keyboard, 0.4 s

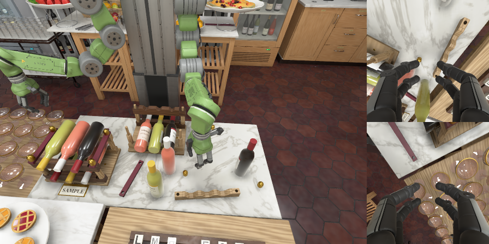R -697 602 673, 0 100 0, -48 0 -88, 31, tips 18 -23 146, 18 24 146, -18 23 147, -18 -23 146. L 59 623 397, 0 100 2, 41 2 -91, 35, tips 18 25 147, 18 -25 147, -18 -25 147, -18 25 147. Base. Camera 809, 0 73 69, 100 0 0

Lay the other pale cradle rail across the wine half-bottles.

R> x1 L> d31 f63 s52 e13 x1
